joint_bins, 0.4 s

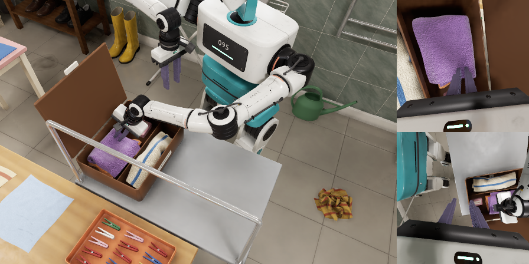R joints 120 36 -94 127 -63 87 -2, 298 -104 272, 0 0 -100, 100 3 0, 41. L joints 81 -4 -100 66 -101 50 -87, 524 -179 63, 23 -41 -88, 26 -85 47, 11. Torso joints 386. Base. Camera 829 547 1066, -44 -42 -79, -72 69 4

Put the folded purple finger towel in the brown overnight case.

128 128 128 128 128 128 128 81 125 120 129 116 129 127 123 14 128 128 128 128
